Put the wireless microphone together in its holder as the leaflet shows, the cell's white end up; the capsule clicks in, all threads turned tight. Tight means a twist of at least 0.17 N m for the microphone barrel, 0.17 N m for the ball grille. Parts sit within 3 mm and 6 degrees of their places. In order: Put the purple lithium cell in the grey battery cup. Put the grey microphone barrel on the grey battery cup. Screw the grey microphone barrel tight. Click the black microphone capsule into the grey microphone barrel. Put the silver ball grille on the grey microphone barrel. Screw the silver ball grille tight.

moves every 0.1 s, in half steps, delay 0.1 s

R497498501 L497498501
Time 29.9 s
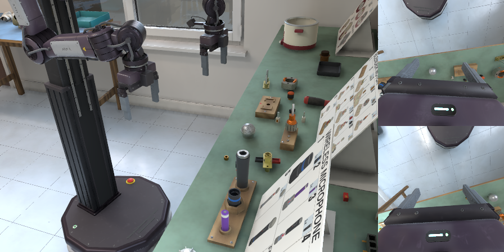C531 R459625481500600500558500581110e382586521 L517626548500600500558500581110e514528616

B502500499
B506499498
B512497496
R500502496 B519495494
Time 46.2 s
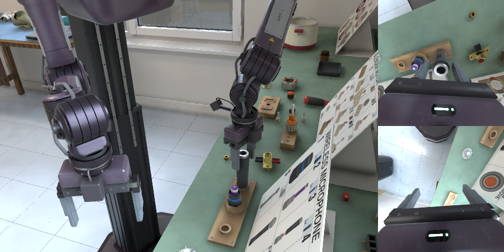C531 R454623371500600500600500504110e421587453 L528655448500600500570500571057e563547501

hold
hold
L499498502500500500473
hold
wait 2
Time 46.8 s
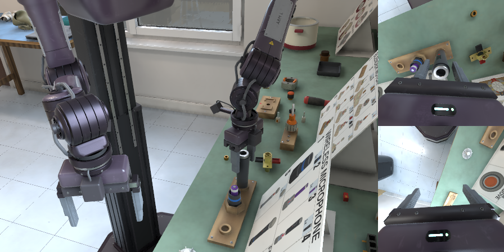C531 R454623371500600500600500504110e421586453 L528655448500600500570500571055e563547501

hold
hold
hold
hold
L498482504500502500500
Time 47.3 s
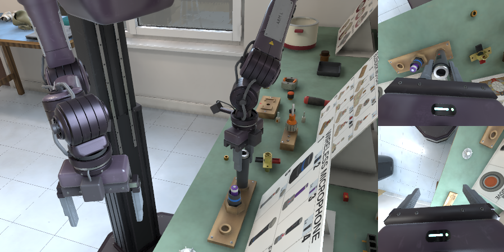C531 R454623371500600500600500504110e421586453 L528655448500600500570500571037e563547501

L499460502500504500490
L498432499500506500500
L496414494500506500500
L484424467500508500500e503468469
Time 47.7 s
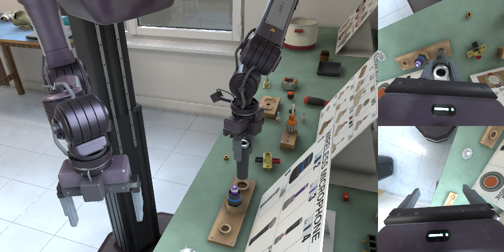C531 R454623371500600500600500504110e421586453 L528642447500600500573500569037e566542503

L472448439500510500500e485478436
L467474426501508498500
L468492429500506500500
L475498447500504500500
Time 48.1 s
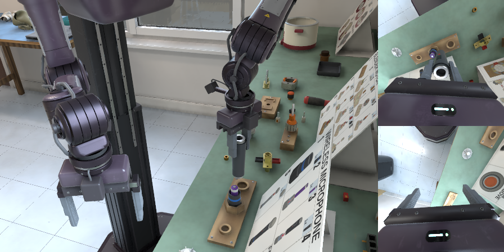C531 R454623371500600500600500504110e421586453 L522636432500600500577500564037e561540489

L485498469
L494498489498502499500
L498498499
hold
